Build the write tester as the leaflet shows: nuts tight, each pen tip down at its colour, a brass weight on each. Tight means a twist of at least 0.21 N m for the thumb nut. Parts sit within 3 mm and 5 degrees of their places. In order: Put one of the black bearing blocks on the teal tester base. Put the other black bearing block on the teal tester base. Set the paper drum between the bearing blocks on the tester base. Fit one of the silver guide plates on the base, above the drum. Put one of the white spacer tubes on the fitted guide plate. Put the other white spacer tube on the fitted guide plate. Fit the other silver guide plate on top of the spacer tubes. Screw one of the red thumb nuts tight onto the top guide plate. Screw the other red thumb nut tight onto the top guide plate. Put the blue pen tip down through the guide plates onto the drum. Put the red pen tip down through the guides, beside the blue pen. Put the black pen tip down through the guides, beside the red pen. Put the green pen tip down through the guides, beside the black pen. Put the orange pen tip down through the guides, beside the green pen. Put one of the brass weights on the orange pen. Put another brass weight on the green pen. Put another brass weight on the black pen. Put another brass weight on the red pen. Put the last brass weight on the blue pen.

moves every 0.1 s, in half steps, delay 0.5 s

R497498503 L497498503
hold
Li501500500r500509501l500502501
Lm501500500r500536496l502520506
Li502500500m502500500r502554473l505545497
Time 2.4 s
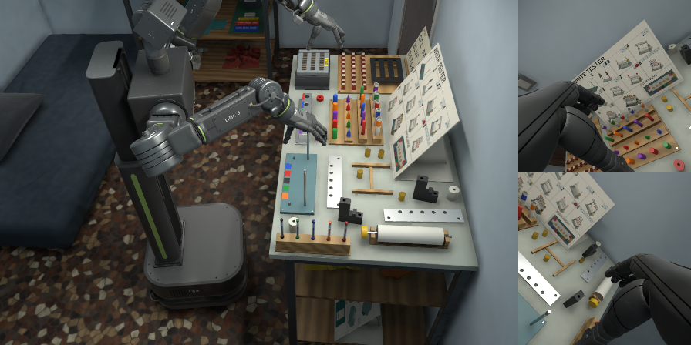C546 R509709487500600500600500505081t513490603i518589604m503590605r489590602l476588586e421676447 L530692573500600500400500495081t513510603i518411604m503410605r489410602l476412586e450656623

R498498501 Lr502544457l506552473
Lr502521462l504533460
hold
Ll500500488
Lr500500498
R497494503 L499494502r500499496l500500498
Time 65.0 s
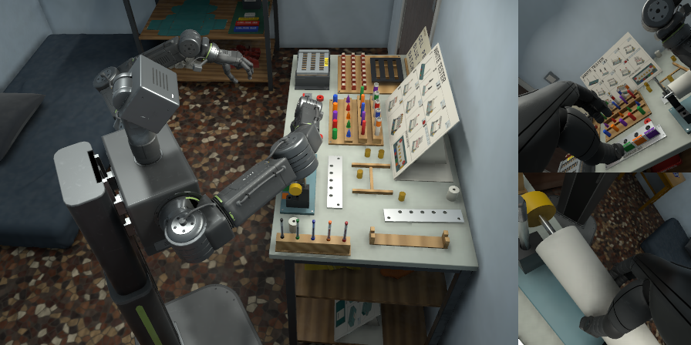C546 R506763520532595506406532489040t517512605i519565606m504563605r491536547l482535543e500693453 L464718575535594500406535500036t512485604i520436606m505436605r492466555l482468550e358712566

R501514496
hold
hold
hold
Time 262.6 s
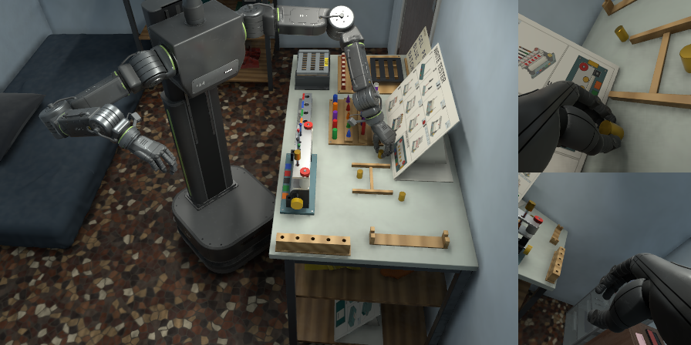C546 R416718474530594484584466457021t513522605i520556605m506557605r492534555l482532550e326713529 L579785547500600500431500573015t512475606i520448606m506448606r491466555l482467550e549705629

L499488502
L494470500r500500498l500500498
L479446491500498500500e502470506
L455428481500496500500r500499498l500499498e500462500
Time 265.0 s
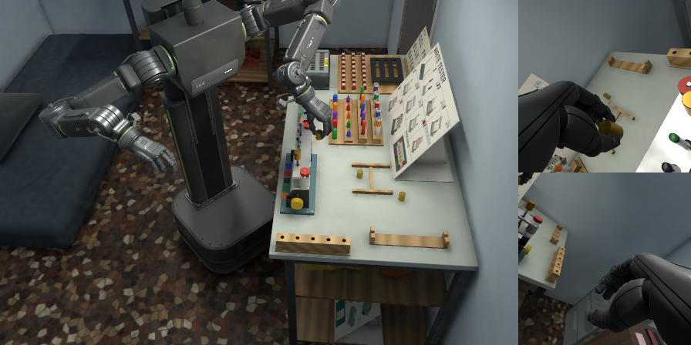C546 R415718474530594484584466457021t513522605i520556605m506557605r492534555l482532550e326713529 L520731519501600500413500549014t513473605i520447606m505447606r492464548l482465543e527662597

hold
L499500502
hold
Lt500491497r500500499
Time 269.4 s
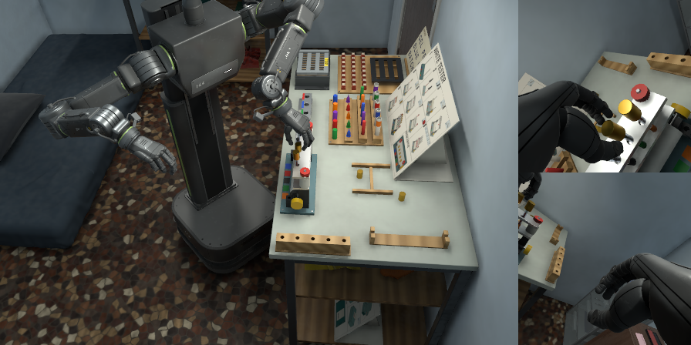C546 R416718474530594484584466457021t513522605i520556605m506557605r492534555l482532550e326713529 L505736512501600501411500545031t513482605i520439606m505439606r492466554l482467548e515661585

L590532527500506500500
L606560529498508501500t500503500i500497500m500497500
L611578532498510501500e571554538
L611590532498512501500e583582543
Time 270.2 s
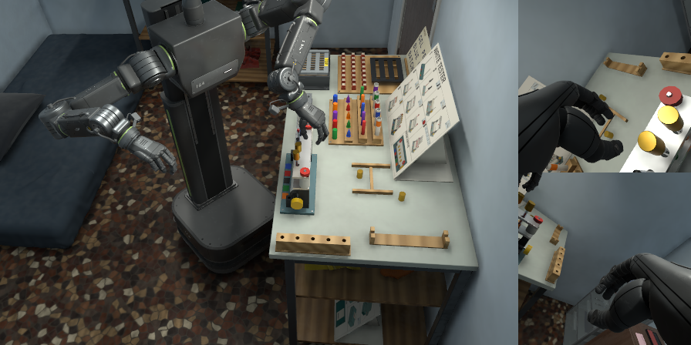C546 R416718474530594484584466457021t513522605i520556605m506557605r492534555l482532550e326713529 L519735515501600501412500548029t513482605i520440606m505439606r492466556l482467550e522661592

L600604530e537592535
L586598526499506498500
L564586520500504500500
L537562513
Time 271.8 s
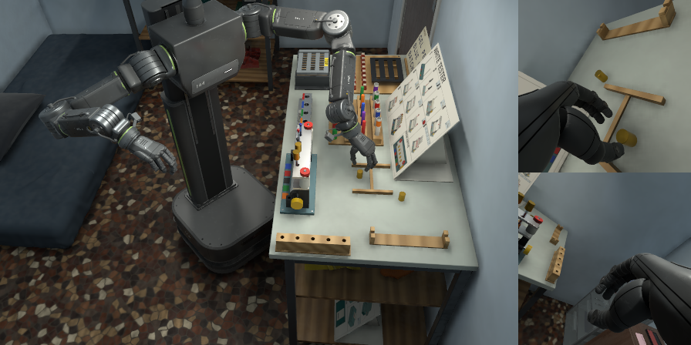C546 R416718474530594484584466457021t513522605i520556605m506557605r492534555l482532550e326713529 L558776525500600501420500559034t513484605i520438606m505437606r492466556l482467550e543696606

Lt500495499i500506499m500506499
Lm500502498
Lt501492497i499507498m500503497r500500498l500500499
Lt501491497m500503498l501500498
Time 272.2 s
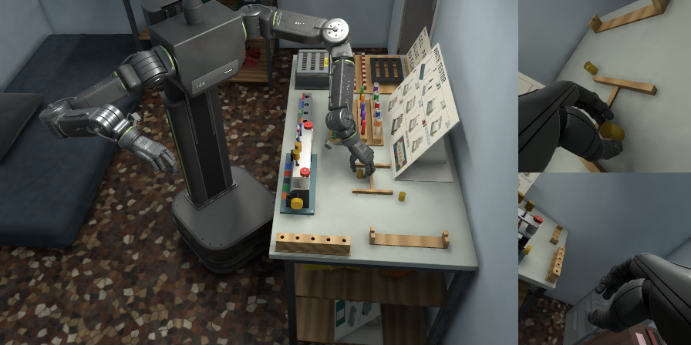C546 R416718474530594484584466457021t513522605i520556605m506557605r492534555l482532550e326713529 L558785525500600500420500560023t513478605i520444606m505442606r492466556l482467550e543703605

Lr500500497
Ll501500498
Lr500500498l500500498
L498486501
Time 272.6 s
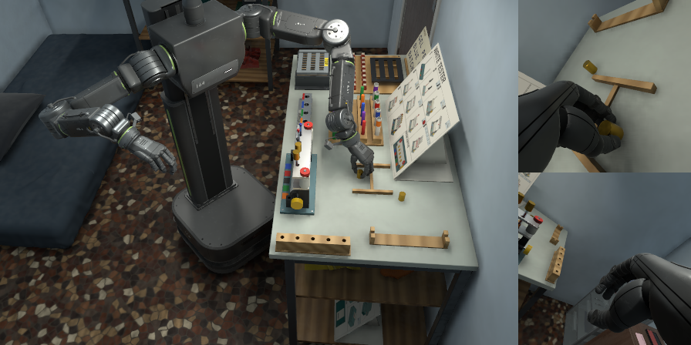C546 R416718474530594484584466457021t513522605i520556605m506557605r492534555l482532550e326713529 L558785525500600500420500560014t512475605i521449606m505448605r492466555l482467550e543704606

L494464502t501491498r500500498l500500498
L479436500499498498500r500500498l500499498
L458414499499496498500t502490498m500504499r500500498
L437398497500494500500r500499498e498442499
L424392494500492500500e495438495
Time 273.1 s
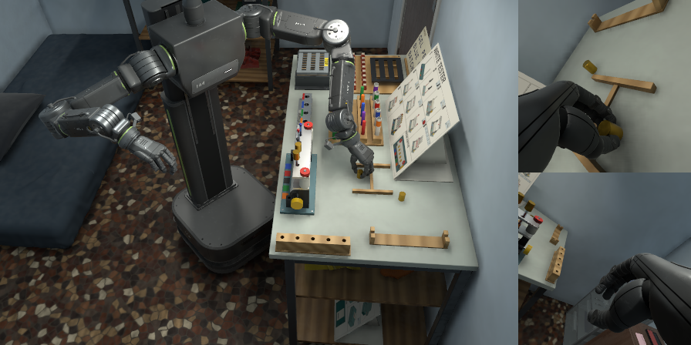C546 R416718474530594484584466457021t513522605i520556605m506557605r492534555l482532550e326713529 L558785525500600500420500560014t512475604i521449606m505448605r492466552l482467547e543704606

L415390494502492499500e488436487
L411392494502490499500e484440481
L407392495501490502500r500499499l500499499e474426472
L407392495501488502500e462406467
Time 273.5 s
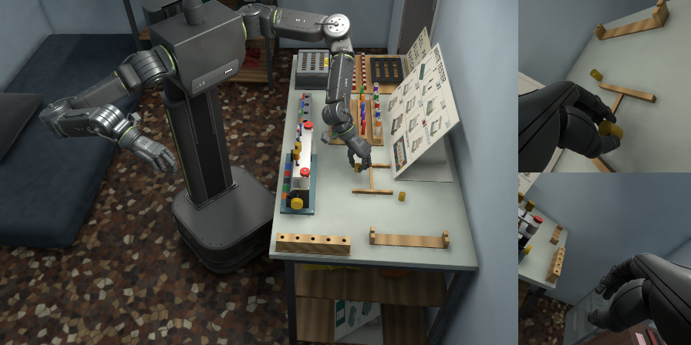C546 R416718474530594484584466457021t513522605i520556605m506557605r492534555l482532550e326713529 L554775524500600499419501559014t512474605i521449606m505448605r492466550l482466544e544700607

L405394495500488500500e443384460
L405394495502488499500e426372458
L405396495502488499500e417376463
L403396496502490501500e408382469
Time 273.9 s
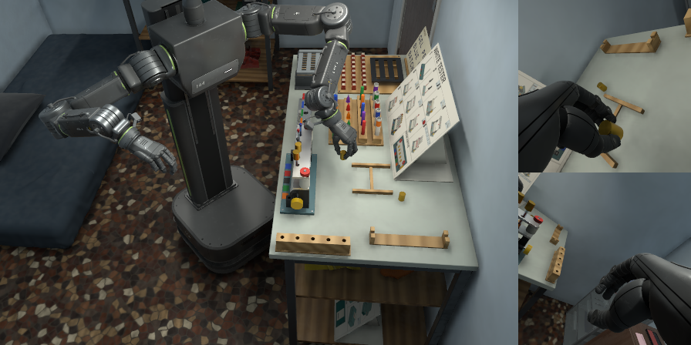C546 R416718474530594484584466457021t513522605i519556605m506557605r492534555l482532550e326713529 L540758523501600499416501555013t513474605i521449606m505448605r492465549l482466544e543690606

L407406495500492500500e406394476
L416422496500494500500e416418482
L435452497e439450484
L460486499
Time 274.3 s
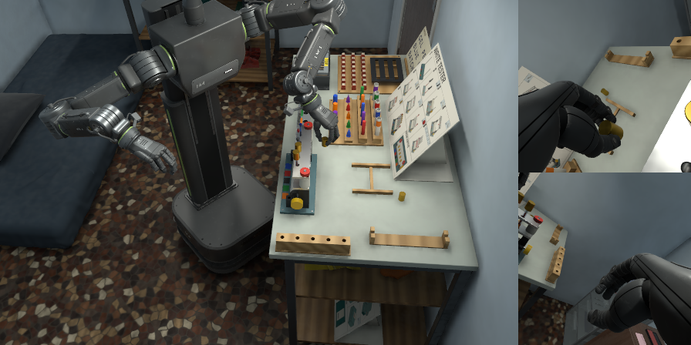C546 R416718474530594484584466457021t513522605i520556605m506557605r492534555l482532550e326713529 L525741522501600499413501549013t513474605i521449606m505448605r492465548l482465543e535673600

L479506500
hold
hold
L499500504
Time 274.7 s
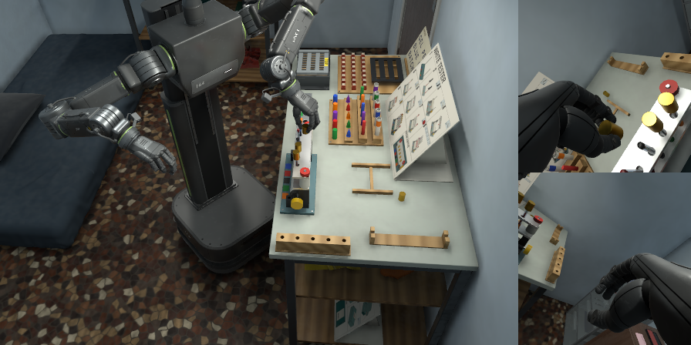C546 R415718474530594484584466457021t513522605i520556605m506557605r492534555l482532550e326713529 L510726521501600500411501546013t513474605i521449606m505448605r492465548l482465543e521655596

hold
hold
L501510502
L498522501
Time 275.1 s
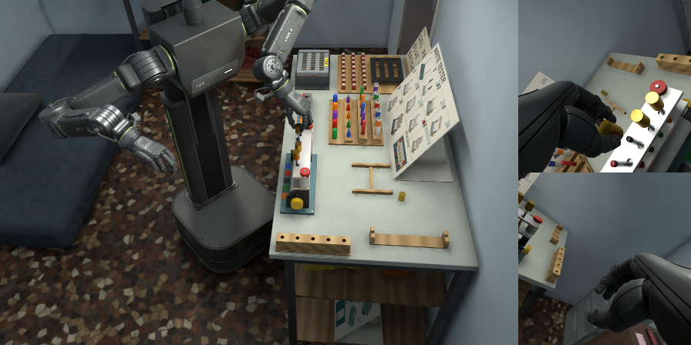C546 R416718474530594484584466457021t513522605i520556605m506557605r492534555l482532550e326713529 L507726520501600500411501545013t513474605i521449606m505448605r492465548l482465543e516653594

L496528501499500502500
L496528501
L497526503
L499524504
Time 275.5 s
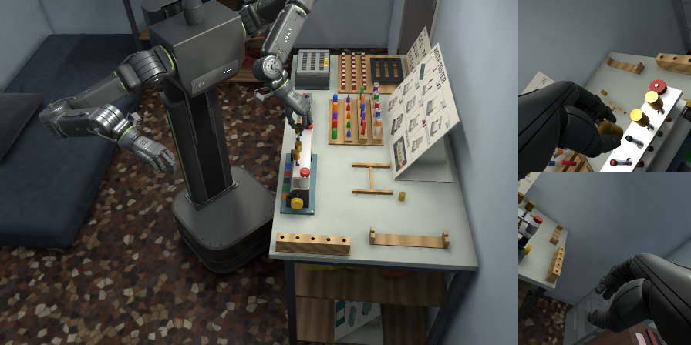C546 R415718474530594484584466457021t513522605i520556605m506557605r492534555l482532550e326713529 L506726520501600500411501545013t513474605i521449606m505448605r492465548l482465543e516653594

L505518505
L512510507
L512506507
hold
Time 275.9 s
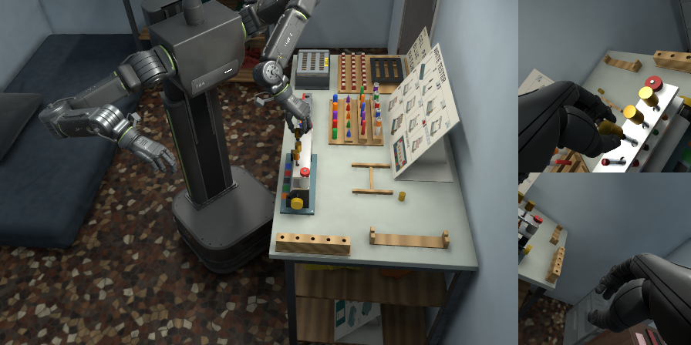C546 R416718474530594484584466457021t513522605i519556605m506557605r492534555l482532550e326713529 L506731520500600500411500545013t513474605i521449606m505448605r492465548l482465543e517655593

L497502505
L491502505
L490504503
hold
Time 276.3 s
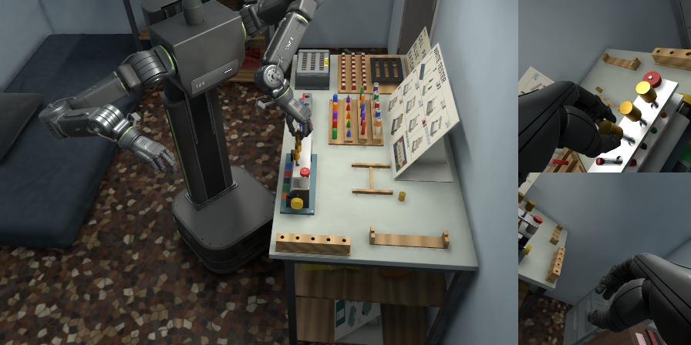C546 R416718474530594484584466457021t513522605i520556605m506557605r492534555l482532550e326713529 L507734520500600499411500545013t513474605i521449606m505448605r492465548l482465543e518656592

L502504499
L508504498
L508506498
L504506501
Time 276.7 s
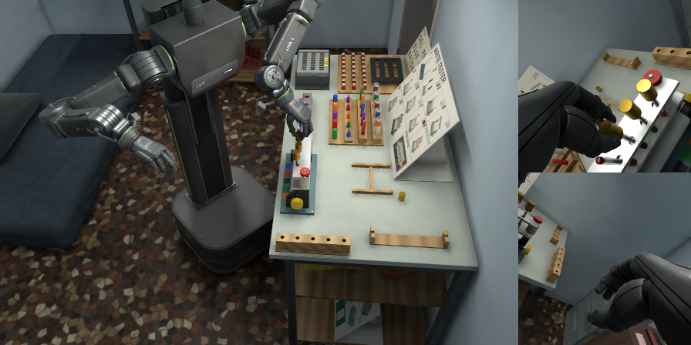C546 R416718474530594484584466457021t513522605i520556605m506557605r492534555l482532550e326713529 L507735521500600499411500545013t513474605i521449606m505448605r492465548l482465543e518656592

L501506504
L499504504e492498494
L499504504
L499504504t501493498i499505498m500502499
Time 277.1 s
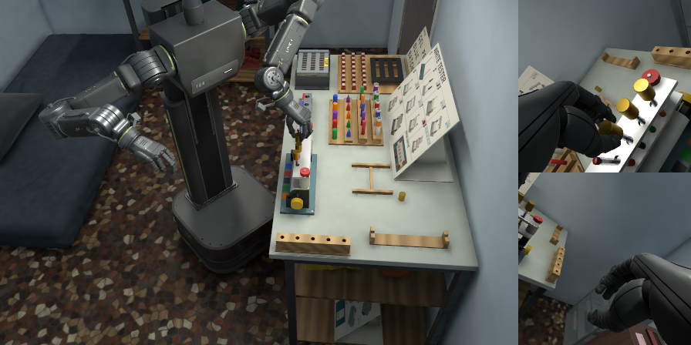C546 R416718474530594484584466457021t513522605i520556605m506557605r492534555l482532550e326713529 L507736520500600499411500545013t513474605i521449606m505448605r492465548l482465543e518657591

L499504502t500498500i499502500m500501500
Lt500501500i500499500m500499500
Lt500501500i500499500m500499500
L501498504t500502500i500498500m500498500
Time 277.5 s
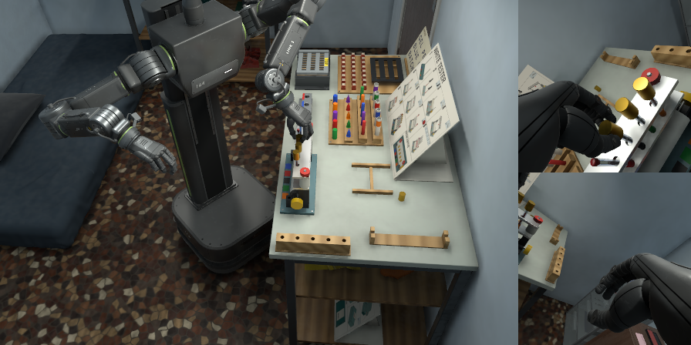C546 R416718474530594484584466457021t513522605i520556605m506557605r492534555l482532550e326713529 L507737520500600500411500545013t513474605i521449606m505448605r492465548l482465543e518658591

L501492504t500502500i500497500m500497500
L501488504t500505500i500493500m500494500r500500501l500500501
L501488504t500506499i500492499m500493499l500501503
Lr500501505
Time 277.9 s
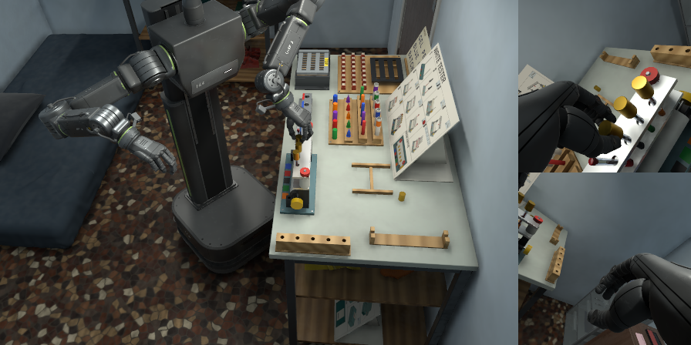C546 R415718474530594484584466457021t513522605i520556605m506557605r492534555l482532550e326713529 L507737520500600499411500545016t513476605i521448606m505447606r492465548l482465543e517657590

L499496502t500502500m500498500l501502503
Li499499500l501501503
hold
Lr500500502
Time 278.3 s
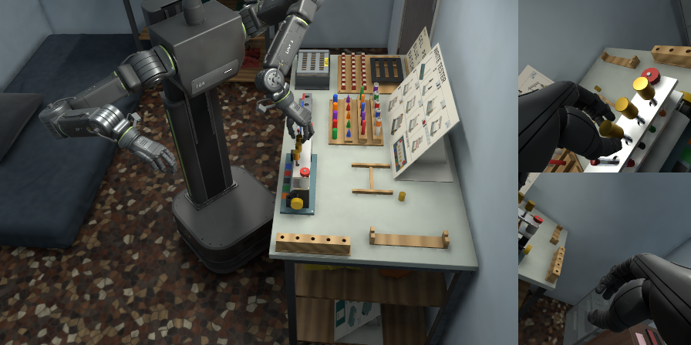C546 R416718474530594484584466457021t513522605i519556605m506557605r492534555l482532550e326713529 L507736520500600499411500545024t512479605i521443606m505443606r492465548l482465544e517657591

L501486504t500502500i500498500m500498500l500500501
L504464505l500500501
L515450510r500501501l500500501
L534452519l500500501
L559472533
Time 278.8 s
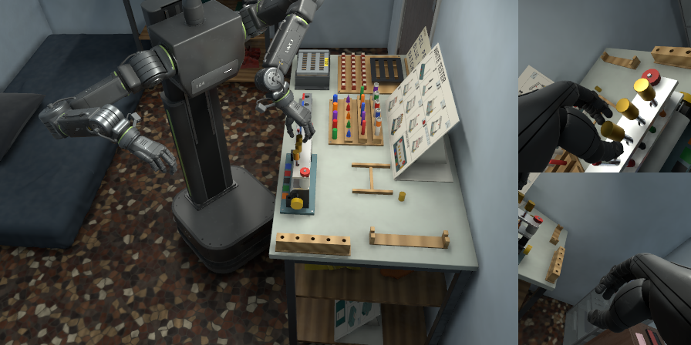C546 R416718474530594484584466457021t513522605i519556605m506557605r492534555l482532550e326713529 L507736520500600499411500545031t512483605i520439605m505439605r492466553l482467548e517657591

L585502545e542502555
L602528555
L610546561
L613558562e572552563
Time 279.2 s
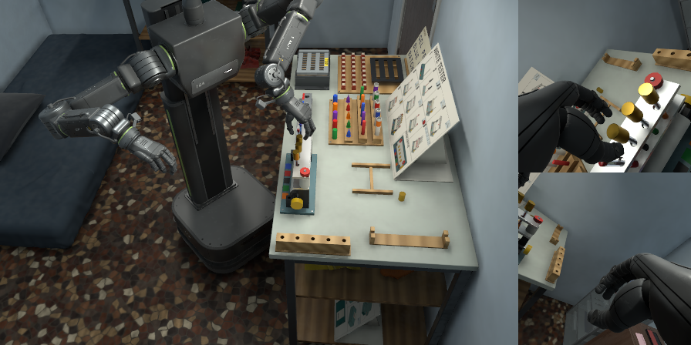C546 R416718474530594484584466457021t513522605i520556605m506557605r492534555l482532550e326713529 L507732520500600499411500545035t512484605i520437605m505437605r492466555l482467549e518655593

L612564560e579572567
L610566561e578586570
L610568559e573598575
L600562555e560594573
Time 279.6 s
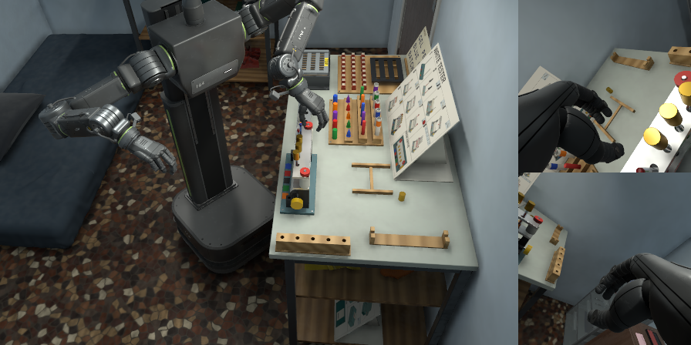C546 R416718474530594484584466457021t513522605i520556605m506557605r492534555l482532550e326713529 L519730526499600499411500545035t512484605i520437605m505437605r492467555l482467550e524655602

L584552547499498498500e541576559
L557534534e524548541
L531518521
L513506509
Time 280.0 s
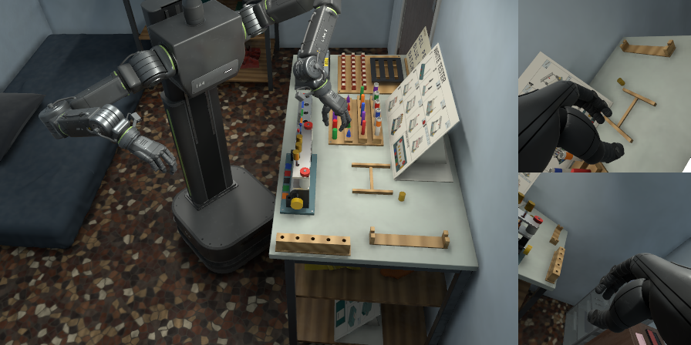C546 R416718474530594484584466457021t513522605i520556605m506557605r492534555l482532550e326713529 L538740535499600499411499545035t512484605i520437605m505437605r492467555l482467550e537665613

hold
L501500502
hold
hold
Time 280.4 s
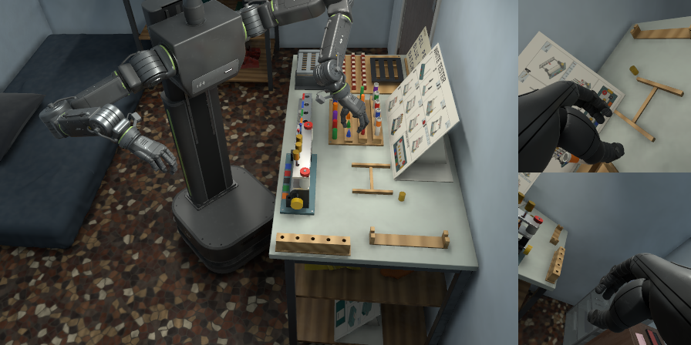C546 R416718474530594484584466457021t513522605i520556605m506557605r492534555l482532550e326713529 L552749543499600499411500545035t512484605i520437605m505437605r492467555l482467550e545678624

hold
B503498495
B510494482
B520488464
B528483449
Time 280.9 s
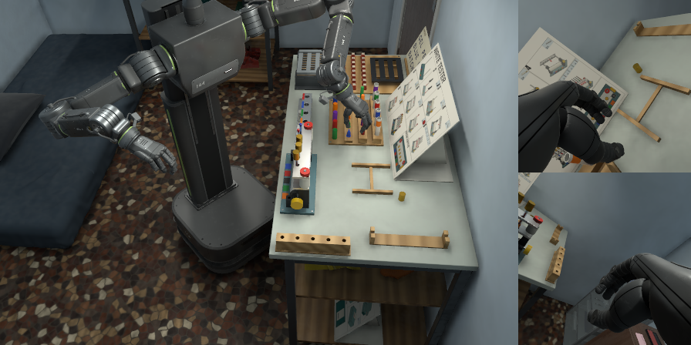C546 R416718474530594484584466457021t513522605i520556605m506557605r492534555l482532550e326713529 L554750544500600499411500545035t512484605i520437605m505437605r492467555l482467550e545679625

B532479442
B532479442
B528482450
B520488464
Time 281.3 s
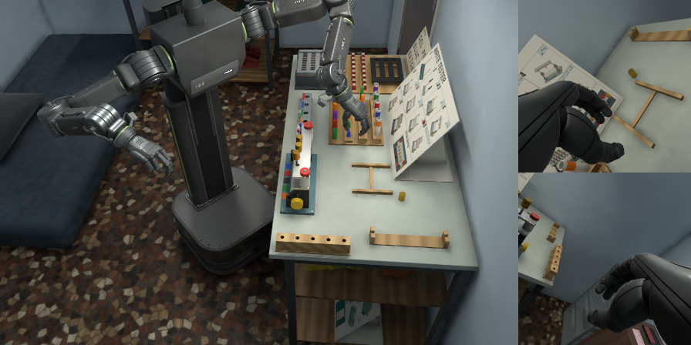C546 R411717472530594483582466454021t513522605i520556605m506557605r492534555l482532550e324713529 L552750537500600499412500548035t512484605i520437605m505437605r492467555l482467550e546679620

B509495482
hold
hold
hold
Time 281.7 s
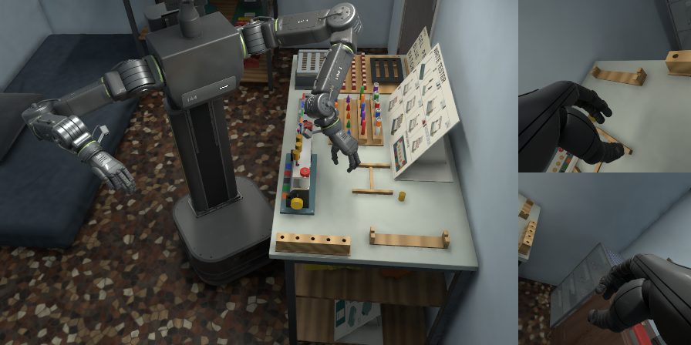C546 R387718457526594479573466441021t513522605i520556605m506557605r492534555l482532550e312713530 L537751497500600500422500562035t512484605i520437605m505437605r492467555l482467550e546679584

hold
hold
hold
hold
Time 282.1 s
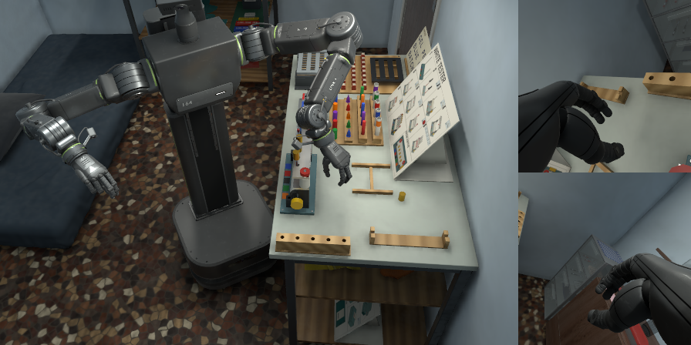C546 R380717457525594477570466438021t513522605i520556605m506557605r492534555l482532550e307713532 L532750489500600499425500566035t512484605i520437605m505437605r492467555l482467550e544679570

hold
hold
hold
L522508504500502500500e513522515
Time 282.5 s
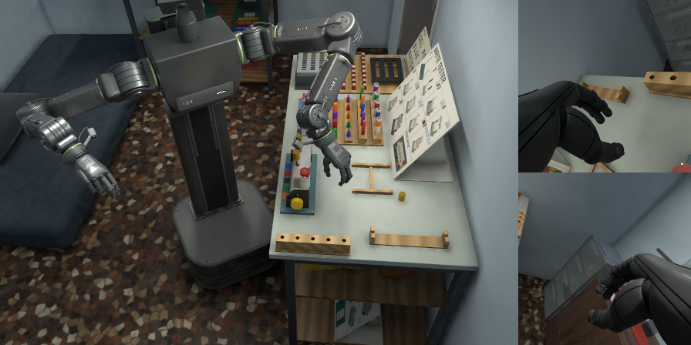C546 R380718456525594477570466438021t513522605i520556605m506557605r492534555l482532550e307713532 L532750489500600500425500566035t512484605i520437605m505437605r492467555l482467550e544679570

L548516509500506500500e524540533
L581526517500512500500e533558553
L603532521500518500500
L617538524500524500500
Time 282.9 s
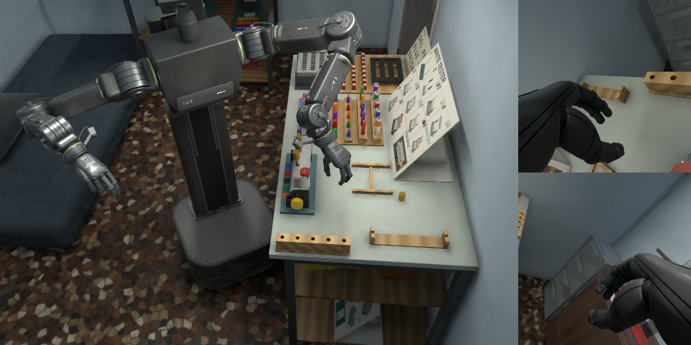C546 R380718456525594477570466438021t513522605i520556605m506557605r492534555l482532550e307713532 L532750489500600499425500566035t512484605i520437605m505437605r492467555l482467550e544679570

L620538523499530498500e521546561
L620538523499534498500e516544551
L620540523499536498500e511538540
L621542524499534498500e507530525
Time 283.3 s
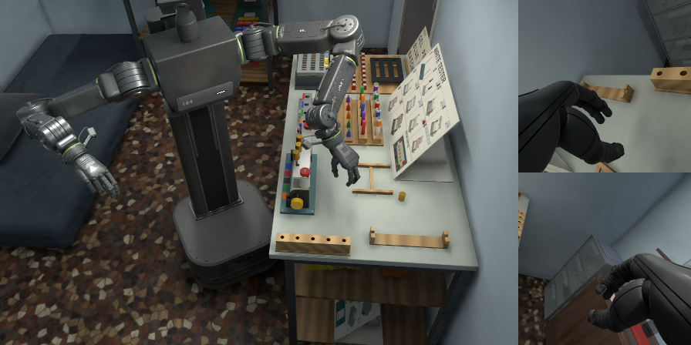C546 R380718456525594477570466438021t513522605i520556605m506557605r492534555l482532550e307713532 L540753490499600500427500569035t512484605i520437605m505437605r492467555l482467550e547684574

L620544523498532499500e504530507
L614548520498528499500e500530494
L605552519498522499500
L581550515499514498500
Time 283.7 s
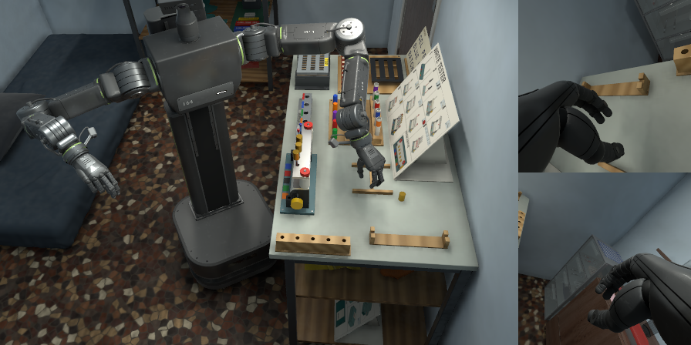C546 R380718456525594477570466438021t513522605i520556605m506557605r492534555l482532550e307713532 L559759493499600500440499580035t512484605i520437605m505437605r492467555l482467550e551692583

L553546510499510498500
L527530507
L509516504
hold
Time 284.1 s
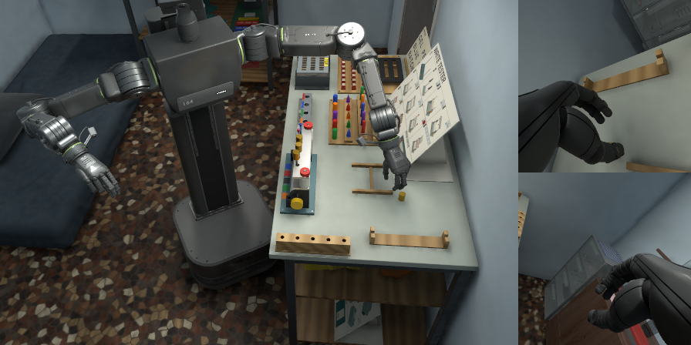C546 R380718456525594477570466438021t513522605i520556605m506557605r492534555l482532550e307713532 L578767496499600500455499590035t512484605i520437605m505437605r492467555l482467550e552697586

hold
hold
hold
hold
